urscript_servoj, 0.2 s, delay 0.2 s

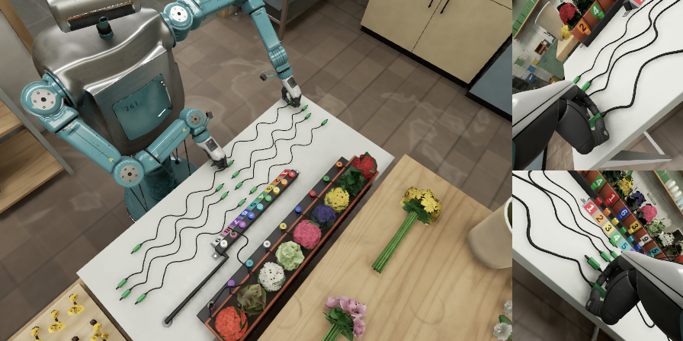R joints 47 -5 -85 95 3 -103 84, 367 95 848, 1 -5 -100, 100 -1 1, 2, tips 18 34 105, 18 58 107, 7 44 70. L joints 68 93 -102 99 57 -15 31, 380 537 848, 0 6 -100, -100 1 0, 1, tips 18 -35 105, 18 -58 107, 7 -44 70. Torso joints 336. Base. Camera 875 -326 1945, -30 40 -87, 74 67 5
servoj([0.8209, -0.0814, -1.4819, 1.6607, 0.0547, -1.7904, 1.4666]) # right
rq_move(251) # right
set_thumb([0.018, 0.034, 0.105]) # right
set_index([0.018, 0.058, 0.107]) # right
set_middle([0.007, 0.044, 0.070]) # right
servoj([1.1803, 1.6302, -1.7815, 1.7341, 0.9886, -0.2655, 0.5374]) # left
rq_move(252) # left
set_thumb([0.018, -0.035, 0.105]) # left
set_index([0.018, -0.058, 0.107]) # left
set_middle([0.007, -0.044, 0.070]) # left
set_torso([0.336])
set_base([0.000, 0.000, 0.0000])

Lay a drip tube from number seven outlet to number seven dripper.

servoj([0.8638, -0.0820, -1.4920, 1.6929, 0.1003, -1.8260, 1.4874]) # right
rq_move(255) # right
set_thumb([0.020, 0.049, 0.098]) # right
set_index([0.022, 0.043, 0.099]) # right
set_middle([0.007, 0.044, 0.065]) # right
servoj([1.1892, 1.6602, -1.7481, 1.7641, 1.0635, -0.3033, 0.4598]) # left
rq_move(255) # left
set_thumb([0.020, -0.050, 0.097]) # left
set_index([0.022, -0.043, 0.099]) # left
set_middle([0.007, -0.044, 0.067]) # left
